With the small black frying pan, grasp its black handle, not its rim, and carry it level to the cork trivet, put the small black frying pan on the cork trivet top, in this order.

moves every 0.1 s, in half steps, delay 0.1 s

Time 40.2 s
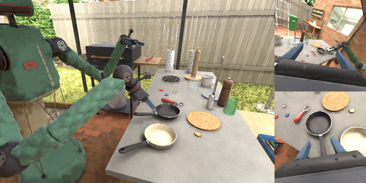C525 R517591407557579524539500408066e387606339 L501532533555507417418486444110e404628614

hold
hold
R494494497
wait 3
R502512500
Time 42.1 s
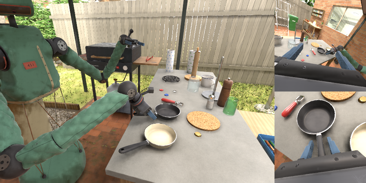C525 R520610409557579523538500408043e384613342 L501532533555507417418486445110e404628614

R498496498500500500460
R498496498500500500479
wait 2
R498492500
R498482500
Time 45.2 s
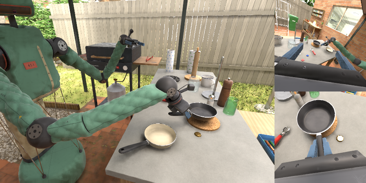C525 R562602394557579523538500408018e410591358 L501532533555507417418486444110e404628614

R501524496
R498516500
R498506500
hold
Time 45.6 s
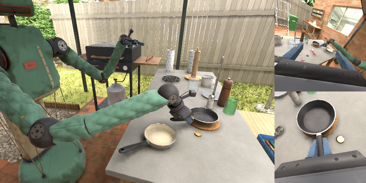C525 R563607394558578523538499408018e410593359 L501532533555507417418486444110e404628614

hold
R498498500500500500530
hold
hold
hold
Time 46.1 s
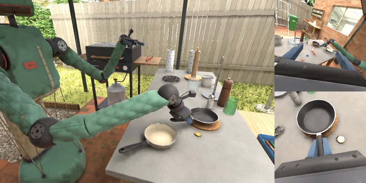C525 R563607394557578523538499408030e410592359 L501532533555507417418486445110e404628614

R496498499
hold
R494488497500500500507
R494474497
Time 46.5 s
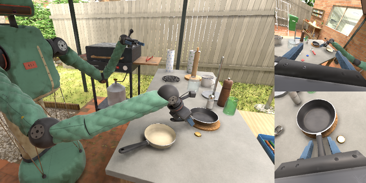C525 R563607394557578523538499408055e410593358 L501532533555507417418486445110e404628614

R489456496500500500507
R483438495
R474422489500500500504e505480493
R466414486
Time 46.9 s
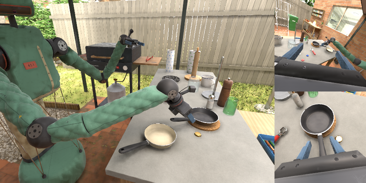C525 R561597393557579523538499408066e410589355 L501532533555507417418486445110e404628614

R461416483
R459424482
R461438483
R470454488
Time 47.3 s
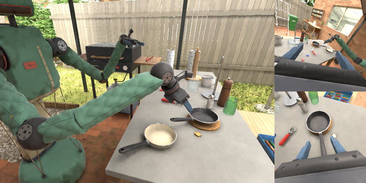C525 R553581389558578523538499408066e407585348 L501532533555507417418486445110e404628614

R481472492
R490488498
hold
hold
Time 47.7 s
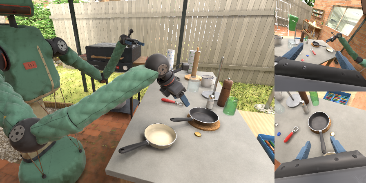C525 R550576388557579523538499408066e406584346 L501532533555507417418486444110e404628614

hold
hold
hold
hold
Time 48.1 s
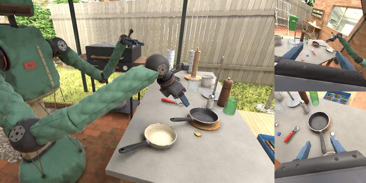C525 R549576388557579523538499408066e406584346 L501532533555507417418486445110e404628614

hold
hold
hold
hold
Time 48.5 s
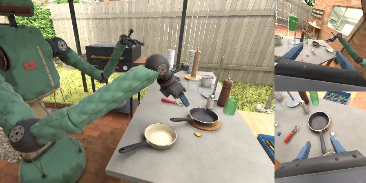C525 R549576388557579523538499408066e406584346 L501532533555507417418486445110e404628614

done
